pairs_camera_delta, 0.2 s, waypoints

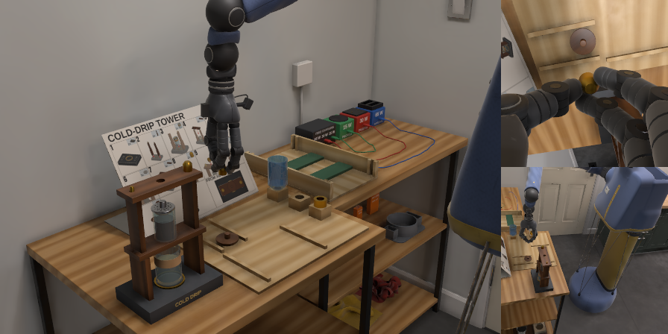R -72 -7 1438, -3 94 33, 50 30 -81, 0, tips 0 -13 175, 15 19 178, -15 1 175. Camera 1560, -2 -92 -39

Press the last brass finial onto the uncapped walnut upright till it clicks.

position x=-40 y=-13 z=-36 rotation rx=+0.4 ry=+0.9 rz=+0.4 grip=-1 thumb thumb_x=+0 thumb_y=+13 thumb_z=-7 index index_x=+0 index_y=-20 index_z=-8 middle middle_x=+0 middle_y=+0 middle_z=+0
